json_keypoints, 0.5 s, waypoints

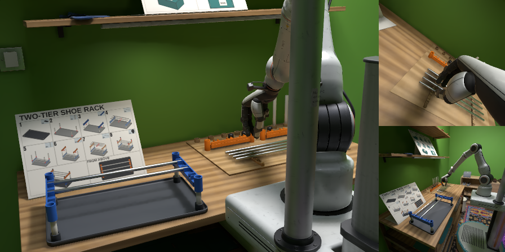R 632 -196 130, -3 2 -100, 100 -2 -3, 16, tips 21 47 177, 34 85 178, 9 85 178, -14 57 94, -30 56 85. Base. Camera -587 606 602, 88 -38 -29, -41 -91 -4
{"arm": {"points": [634.7, -198.8, 250.3, 613.6, -195.9, 130.8, 649.9, -196.5, 129.9], "thumb": [21.5, 47.3, 177.0], "index": [33.6, 84.9, 178.0], "middle": [8.7, 84.9, 178.0], "ring": [-13.9, 56.9, 93.6], "little": [-30.2, 55.9, 84.7]}, "base": [0.0, 0.0, 0.000]}

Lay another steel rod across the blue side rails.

{"arm": {"points": [619.9, -346.3, 189.2, 622.5, -346.6, 67.9, 658.5, -347.4, 74.1], "thumb": [21.4, 47.4, 177.0], "index": [34.3, 85.3, 178.0], "middle": [8.7, 85.5, 178.1], "ring": [-14.0, 56.9, 93.4], "little": [-29.8, 55.9, 84.7]}}
